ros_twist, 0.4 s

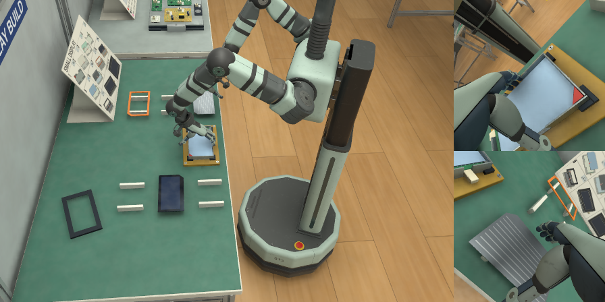R 466 -19 838, -13 -6 -99, 92 37 -14, 81, tips 13 -28 93, 18 106 93, 3 106 94, -11 107 91. L 419 239 826, 10 8 -99, 89 45 13, 81, tips 11 25 94, 18 -106 93, 3 -106 94, -10 -106 91. Base. Camera 17 1337 2004, 17 -67 -72, -96 -29 4

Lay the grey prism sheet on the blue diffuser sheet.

right_twist: {linear: {x: -0.001, y: -0.001, z: -0.014}, angular: {x: 0.01, y: 0.00, z: -0.01}}
right_gripper: {position: 0.081}
right_thumb: {thumb_x: 0.000, thumb_y: 0.000, thumb_z: 0.000}
right_index: {index_x: 0.000, index_y: 0.000, index_z: 0.000}
right_middle: {middle_x: 0.000, middle_y: 0.000, middle_z: 0.000}
right_ring: {ring_x: 0.000, ring_y: 0.000, ring_z: 0.000}
left_twist: {linear: {x: -0.010, y: 0.009, z: 0.060}, angular: {x: 0.00, y: 0.00, z: 0.02}}
left_gripper: {position: 0.081}
left_thumb: {thumb_x: 0.004, thumb_y: 0.006, thumb_z: -0.003}
left_index: {index_x: 0.000, index_y: 0.001, index_z: 0.000}
left_middle: {middle_x: 0.000, middle_y: -0.003, middle_z: 0.000}
left_ring: {ring_x: 0.000, ring_y: 0.000, ring_z: 0.000}
cmd_vel: {linear: {x: 0.000, y: 0.000}, angular: {z: 0.000}}
